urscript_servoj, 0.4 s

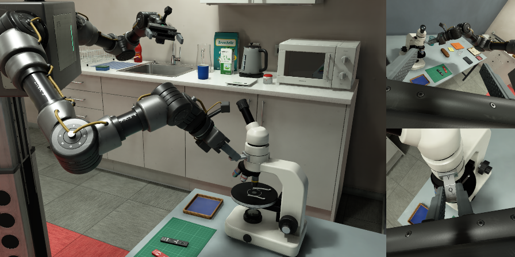R joints 38 42 -29 99 -58 -42 -97, 653 -315 1033, 69 19 -70, 26 -97 0, 19. L joints 46 56 -22 127 -48 20 -86, 464 165 1309, 19 -97 -17, -96 -22 18, 110. Torso joints 872. Camera 482 -1265 1451, 6 94 -33, 100 -6 0
servoj([0.6607, 0.7349, -0.5021, 1.7237, -1.0203, -0.7275, -1.7010]) # right
rq_move(211) # right
servoj([0.8040, 0.9760, -0.3866, 2.2092, -0.8349, 0.3571, -1.4973]) # left
rq_move(0) # left
set_torso([0.872])

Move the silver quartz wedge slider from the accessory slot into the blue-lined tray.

servoj([0.5664, 0.8094, -0.4510, 1.8703, -1.0598, -0.7268, -1.6155]) # right
rq_move(255) # right
servoj([0.8032, 0.9754, -0.3876, 2.2072, -0.8351, 0.3572, -1.4998]) # left
